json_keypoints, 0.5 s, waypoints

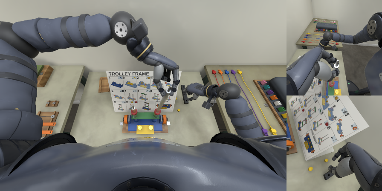R 380 -271 143, 0 0 -100, 77 64 0, 9, tips 15 30 124, 15 64 125, 6 44 75, -10 40 66, -21 39 60. L 275 -82 400, -65 -14 -74, -26 96 5, 9, tips 15 -33 124, 24 -57 125, 6 -58 125, -10 -42 56, -22 -41 51. Base. Head 0 63. Camera 113 0 692, 45 0 -89, 0 -100 0
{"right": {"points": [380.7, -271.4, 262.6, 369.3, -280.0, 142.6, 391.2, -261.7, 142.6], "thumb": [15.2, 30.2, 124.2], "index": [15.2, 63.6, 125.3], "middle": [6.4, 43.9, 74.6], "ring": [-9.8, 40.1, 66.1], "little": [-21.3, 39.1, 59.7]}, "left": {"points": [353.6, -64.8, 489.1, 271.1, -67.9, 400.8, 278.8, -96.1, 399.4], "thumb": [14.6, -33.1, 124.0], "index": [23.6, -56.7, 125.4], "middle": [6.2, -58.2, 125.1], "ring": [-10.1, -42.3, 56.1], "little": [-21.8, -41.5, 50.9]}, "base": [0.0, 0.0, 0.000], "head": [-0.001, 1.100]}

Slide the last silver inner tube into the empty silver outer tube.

{"right": {"points": [380.7, -271.3, 262.8, 369.4, -279.8, 142.8, 391.3, -261.6, 142.8], "thumb": [15.1, 30.8, 124.6], "index": [14.9, 64.1, 125.5], "middle": [6.3, 43.8, 74.2], "ring": [-10.2, 40.3, 65.4], "little": [-20.8, 39.2, 58.9]}, "left": {"points": [350.8, -53.9, 481.2, 270.3, -64.3, 392.2, 275.6, -83.6, 392.0], "thumb": [16.7, -46.8, 119.9], "index": [22.1, -49.2, 122.8], "middle": [5.4, -51.7, 122.4], "ring": [-9.6, -41.1, 57.1], "little": [-21.4, -41.5, 50.8]}, "base": [0.3, 0.0, 0.000]}
